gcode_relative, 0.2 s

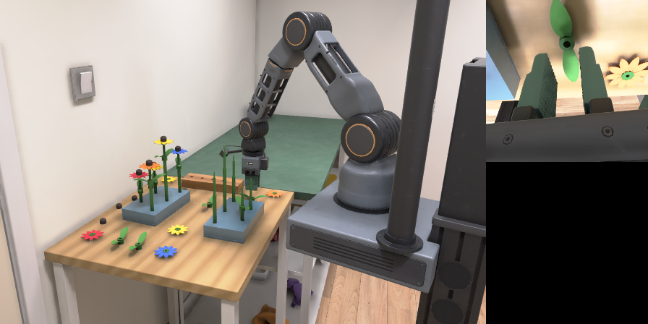R 449 -94 60, 0 0 -100, 35 -94 0, 24. Base. Camera -198 960 544, 52 -80 -31, -84 -55 1

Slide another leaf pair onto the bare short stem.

G91 G1 X0.6 Y0.6 Z-13.0 A0.0 B0.0 C0.3 S24.2
